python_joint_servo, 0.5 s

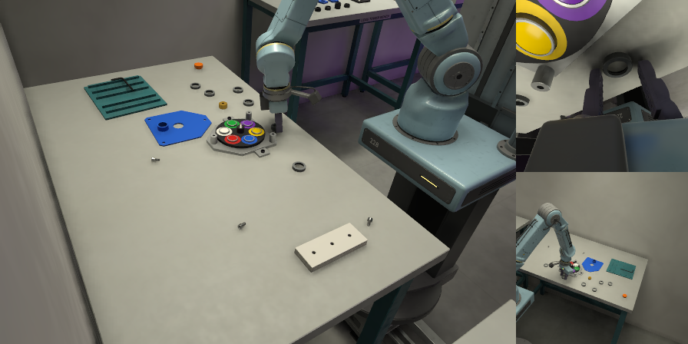R joints 31 36 5 124 -13 33 -1, 408 -178 18, -12 7 -99, -50 -87 0, 38. Torso joints 530. Base. Camera 924 502 543, -44 -65 -62, -85 52 6
arm.servo_j([0.542, 0.627, 0.082, 2.160, -0.231, 0.575, -0.018])
arm.gripper.move(0.038)
torso.move(0.530)
base.move(0.000, 0.000, 0.000)

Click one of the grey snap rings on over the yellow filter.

arm.servo_j([0.543, 0.633, 0.081, 2.160, -0.230, 0.566, -0.017])
arm.gripper.move(0.020)
